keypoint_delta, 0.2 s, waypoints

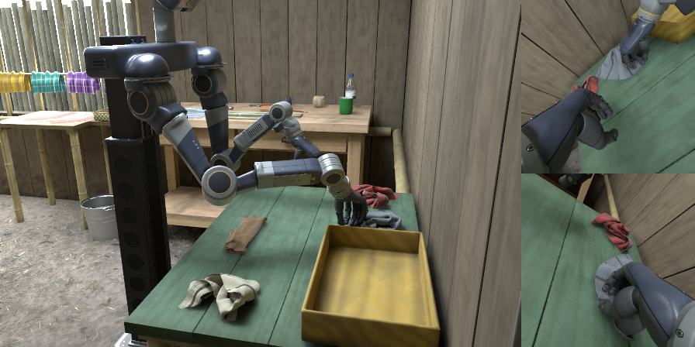R 246 564 1249, 2 100 2, 64 -3 76, 17, tips 15 30 124, 21 61 126, 4 62 125, -13 64 122, -27 64 109. L 144 477 1452, -9 100 -4, -93 -7 37, 28, tips 15 -25 124, 21 -68 125, 4 -68 125, -13 -69 122, -28 -71 109. Base. Camera 580, -1 30 95, 100 2 0

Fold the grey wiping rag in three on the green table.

R499504500506500508495501495t500504500i500494500m500495500r500494500l500496500 L500500500505500498496500502t500500501i500500500m500500500r500500500l500500500 B500500500
